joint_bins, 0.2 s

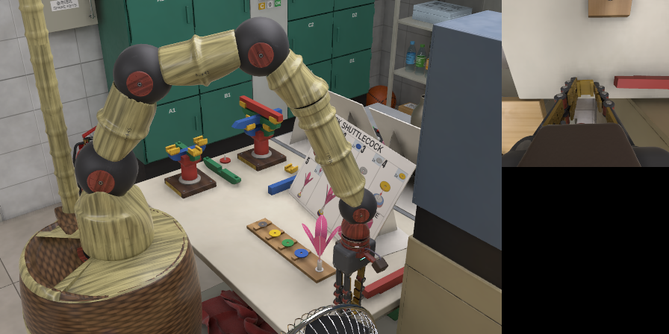R joints 26 26 41 88 0 24 -126, 506 -235 28, -1 0 -100, 99 16 -1, 33. Torso joints 291. Base. Camera -177 -1082 983, 40 79 -47, 88 -47 -3

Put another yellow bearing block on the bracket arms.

128 121 126 132 128 133 128 48 128 128 128 128
